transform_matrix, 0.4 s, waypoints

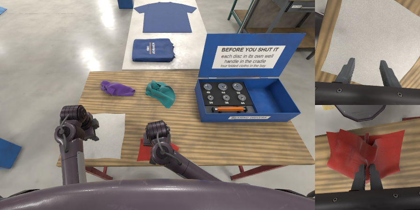R 344 3 76, 8 0 -100, 6 100 0, 9. L 402 304 87, 7 0 -100, 94 35 6, 50. Base. Head 0 56. Camera 125 1 750, 56 0 -83, 0 -100 0
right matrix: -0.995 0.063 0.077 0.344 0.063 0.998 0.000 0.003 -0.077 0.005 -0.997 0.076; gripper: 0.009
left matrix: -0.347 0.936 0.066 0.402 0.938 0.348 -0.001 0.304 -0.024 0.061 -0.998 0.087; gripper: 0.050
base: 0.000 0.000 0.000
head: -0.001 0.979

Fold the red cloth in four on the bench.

right matrix: -0.987 0.064 0.148 0.350 0.065 0.998 -0.001 0.003 -0.148 0.009 -0.989 0.100; gripper: 0.005
